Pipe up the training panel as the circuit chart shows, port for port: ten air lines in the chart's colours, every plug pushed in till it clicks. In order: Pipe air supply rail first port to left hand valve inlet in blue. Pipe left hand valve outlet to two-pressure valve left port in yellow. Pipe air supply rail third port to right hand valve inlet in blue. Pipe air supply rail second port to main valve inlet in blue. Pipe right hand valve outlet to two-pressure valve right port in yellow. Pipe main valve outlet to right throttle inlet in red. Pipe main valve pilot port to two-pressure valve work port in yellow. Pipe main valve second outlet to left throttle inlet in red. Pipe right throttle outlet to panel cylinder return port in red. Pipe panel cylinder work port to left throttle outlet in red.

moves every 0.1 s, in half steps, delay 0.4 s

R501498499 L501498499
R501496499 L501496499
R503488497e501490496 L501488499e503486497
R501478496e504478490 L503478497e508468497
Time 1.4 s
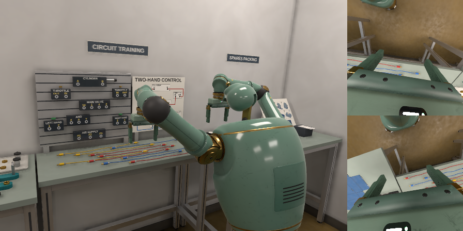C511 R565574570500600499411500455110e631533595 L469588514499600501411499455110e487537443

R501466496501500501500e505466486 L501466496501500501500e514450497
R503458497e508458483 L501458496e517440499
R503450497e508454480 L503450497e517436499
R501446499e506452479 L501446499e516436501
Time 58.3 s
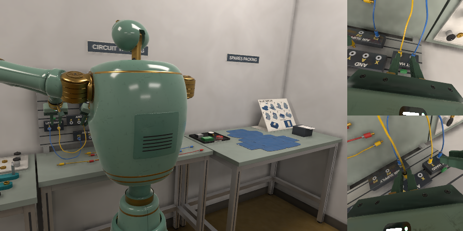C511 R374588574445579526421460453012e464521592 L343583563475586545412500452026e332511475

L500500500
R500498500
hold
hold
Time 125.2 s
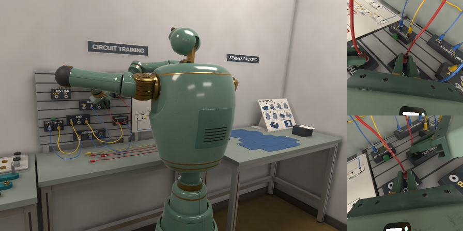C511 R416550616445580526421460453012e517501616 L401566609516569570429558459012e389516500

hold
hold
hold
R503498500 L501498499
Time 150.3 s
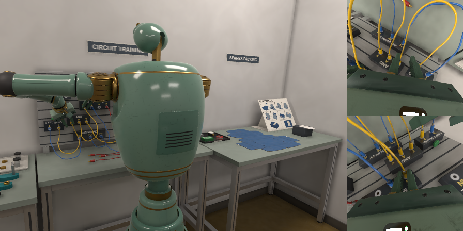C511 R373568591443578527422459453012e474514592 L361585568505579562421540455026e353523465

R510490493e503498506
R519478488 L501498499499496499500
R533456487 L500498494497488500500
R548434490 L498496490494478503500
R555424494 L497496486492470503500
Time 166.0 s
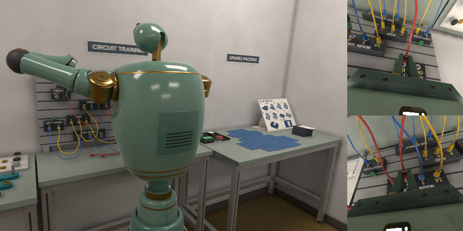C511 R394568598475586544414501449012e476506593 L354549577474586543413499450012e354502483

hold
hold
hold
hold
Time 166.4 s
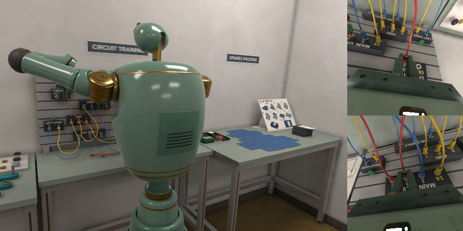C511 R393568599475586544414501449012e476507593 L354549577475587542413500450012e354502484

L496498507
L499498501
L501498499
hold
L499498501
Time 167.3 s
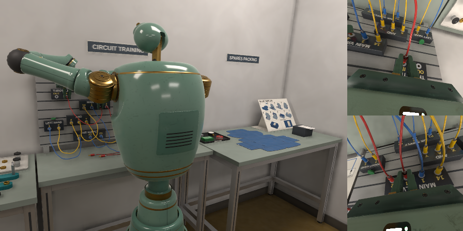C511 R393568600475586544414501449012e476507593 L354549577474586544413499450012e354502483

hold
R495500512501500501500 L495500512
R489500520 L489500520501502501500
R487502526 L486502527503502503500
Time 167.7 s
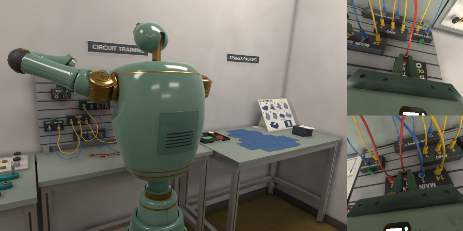C511 R393568600475586544414501449012e476507593 L354549578474586543413499450012e354502483

R484502532504500501500 L481502532
R484502532 L483502530
L487502523
R487502523 L487502523504500504500
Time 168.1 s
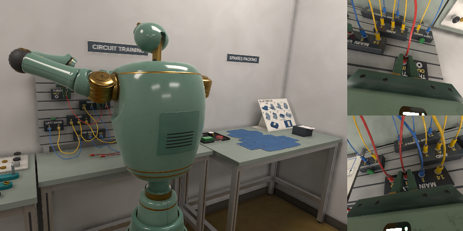C511 R393568601475586544414501449012e476507592 L353549579475587543413499450012e354502485

hold
hold
R495502512 L493502510
R501502501 L500502500
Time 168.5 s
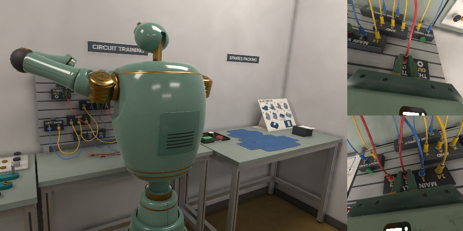C511 R392568602476587544414502449012e475508592 L352549580474587543413499450012e355502487

R503502500 L501502499
R501502501501500501514 L501502501503500500514
hold
hold
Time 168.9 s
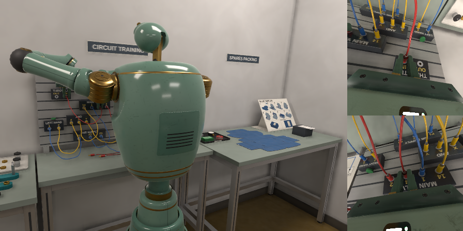C511 R392568602475586544414501449012e475508592 L352549580474586544413499450012e355502487

R501500499
R503496494 L501496496
R507488490e504498504 L507488490
R515476487500502500500 L512478484500498500500
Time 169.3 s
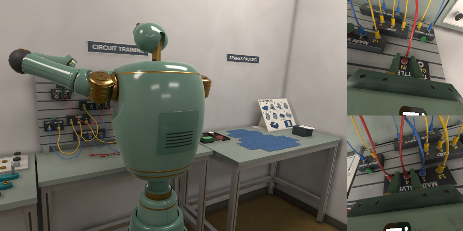C511 R392568602474585545414501449026e476507593 L352549581473585545413499450026e354502485

R532452486500510500500 L518458478499490501500
R546428488499518501500 L522440477500482500500
R558412502499526501500 L522432482500474500500
R564408516500532500500 L519434491500470500500
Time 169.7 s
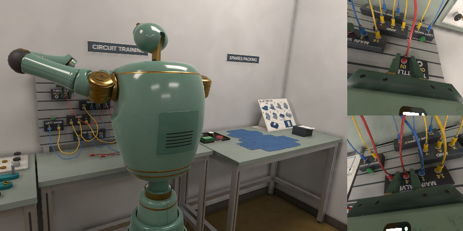C511 R393567601474585545414501449026e476507593 L353548579473585545413499450026e354502484

R569414528500536500500 L517440497499464499500
R575424534497538500500 L517452497499462499500
R584446536497538500500 L522470488500460500500
R592470536499538499500e555474523 L530492476500460500500
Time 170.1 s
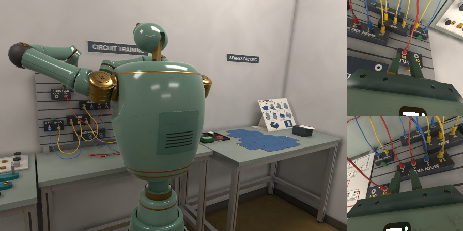C511 R403552600480585549408500462026e481497594 L357536575467585541422499438026e356497483

R598498533499536499500 L537514463500460500500
R600516533500534500500 L539530455500462500500
R605532531500532500500 L543542447500462500500
R607542528499530499500 L546550442499462499500
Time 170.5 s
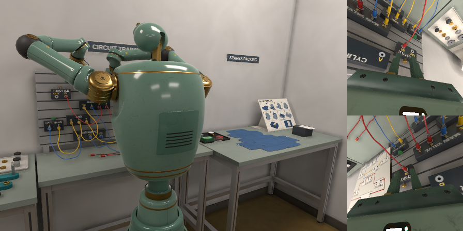C511 R421538608495586552400500490026e494484597 L362528572457586529445500417026e361487489

R606552527499530499500 L547558440499464499500
R601558526499528499500 L547564440499466499500
R597566522499528499500e559534536 L546570442499468499500
R594572519499528499500e554542533 L546574444499468499500
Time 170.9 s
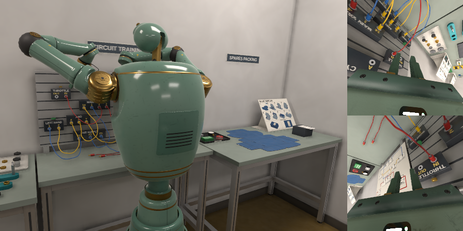C511 R443543615506586551401499513026e508484605 L371536562451586516470501405026e361486491

R590580515500530500500e548548531 L546582447499466499500
R583586511500532500500 L543588450499466499500
R572592504499534499500 L539594457501466499500
R562596498499536499500 L538600465500466497500
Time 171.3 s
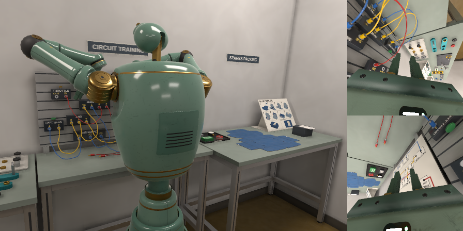C511 R460555619515586549405499530026e518488611 L379548551449586505491501400026e361488494

R552600491500538500500 L534606472500468497500
R542606487500538500500 L532608478500470500500
R532608483500538500500 L528610485501472499500
R523608478500538500500 L525610493501472499500
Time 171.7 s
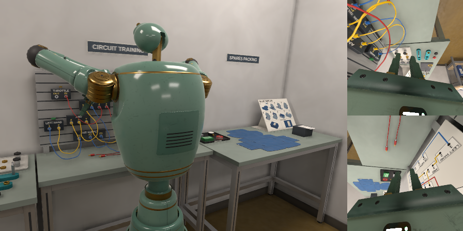C511 R477573621526586544414500551026e527499617 L388568542450586492516501401026e360497505

R512604475500538503500e483590503 L520604499501476499500
R505594474500534503500e484584499 L516594501501480499500
R501568479499524501500e487562496 L510568504501486499500
R499542486500514500500 L506542503501490499500
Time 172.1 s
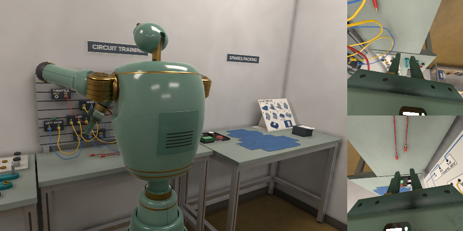C511 R485596618537586534432500573026e526513620 L394591538453586481537500407026e360513517

R498518493 L504518501
L503506500
R500500500499500501500
hold
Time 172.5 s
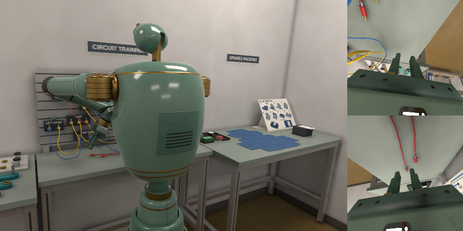C511 R486613613544586525450500587026e523530620 L397608539456586475550500413026e363529523

hold
B500492500
B500478500
R504500501 B500466501
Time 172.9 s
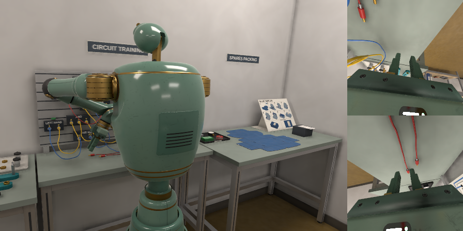C511 R486615613544587524451500587026e522532620 L397610539457587475551500414026e363531523

B500460500
B500460500
B500467501
B500481501
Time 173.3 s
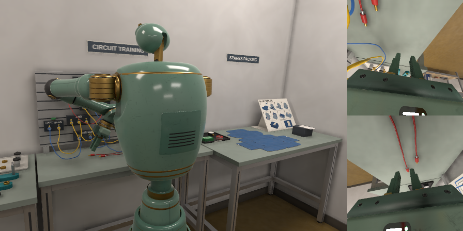C511 R490615616544586524451500587026e526532622 L402610541457587475551500414026e367531525

hold
hold
hold
hold
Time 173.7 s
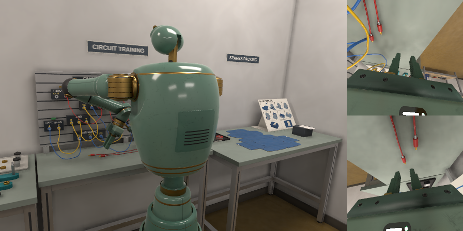C511 R504615624543587524451500587026e540532631 L416610550456586475551500414026e381531533

hold
hold
hold
hold
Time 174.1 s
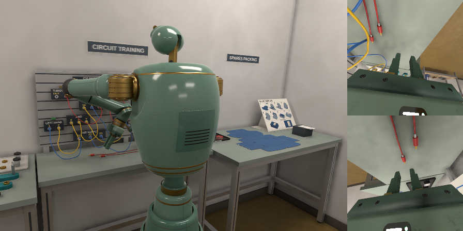C511 R504615623544587524451500587026e540532631 L415610549457587475551500414026e381531533

hold
R501510499 L501510499
R501522499 L501522499
R503532500 L501534501
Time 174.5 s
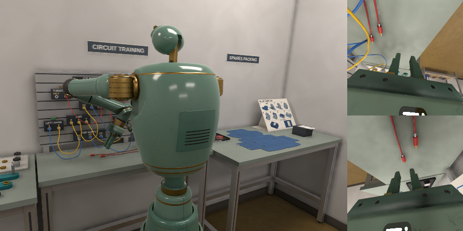C511 R504615624544587524451500587026e540532631 L416610549457587475551500414026e382531533

R504534501 L501536501
R503524500 L501524501
R500510500 L501510499
hold
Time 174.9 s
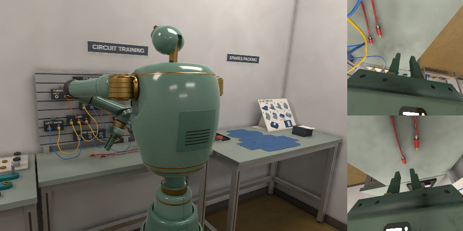C511 R504619624544587524451500587026e540535630 L416614549457587475551500414026e382534534

hold
R501500499
hold
hold
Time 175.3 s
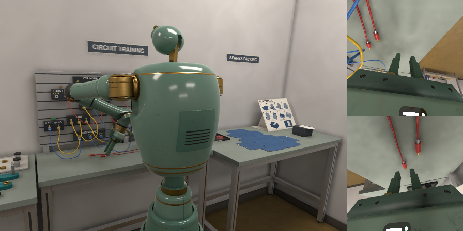C511 R504622624544587524451500587026e539537630 L416618549457587475551500414026e383536534

hold
R503510500
R504522501
R506534503500498500500
R506538503
R504532501 L500500500
R500522500
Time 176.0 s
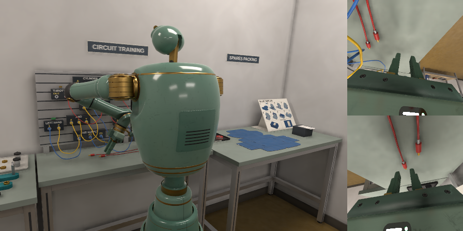C511 R505624624544587524451501587026e540539630 L416617549457587475551500414026e383536534

hold
R500504500
R500504500501498501475
hold
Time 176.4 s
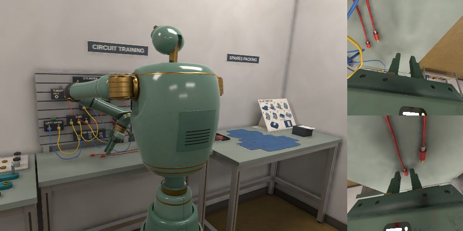C511 R506630624544587524450501587026e539542629 L416618549457587475551500414026e383536534

hold
hold
hold
hold
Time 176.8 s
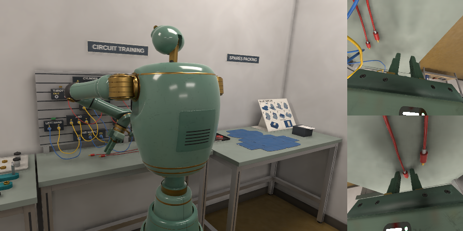C511 R506631624544586525450501587015e539543628 L416618549457587475551500414026e383536534

R510496507
R520486513 L501500501
R539474523 L513502504
R556464530 L527506509
R571468538 L551512525
R580476544499502499500 L568514541
